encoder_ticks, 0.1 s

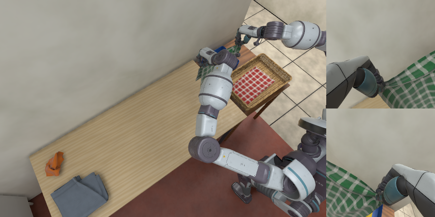R joints 152 42 -93 95 76 -77 56, 828 -147 495, 17 0 -98, 98 0 17, 0, tips 23 47 154, 30 65 155, 6 60 153. L joints 153 40 -95 95 77 -76 56, 831 137 494, 17 0 -98, -98 1 -17, 0, tips 20 -49 153, 30 -58 153, 6 -64 155. Torso joints 376. Base. Camera 307 754 1500, 38 -22 -90, -57 -82 -4
3776,2522,985,3134,2912,1169,2683,0,23,47,154,30,65,155,6,60,153,3784,2509,971,3127,2919,1180,2685,0,20,-49,153,30,-58,153,6,-64,155,376,0,0,2048

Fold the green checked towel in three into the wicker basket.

3777,2523,986,3135,2912,1170,2683,0,27,86,136,28,38,142,7,51,148,3785,2508,971,3127,2919,1179,2686,0,26,-84,137,28,-37,143,7,-52,149,376,-4,-32,2048
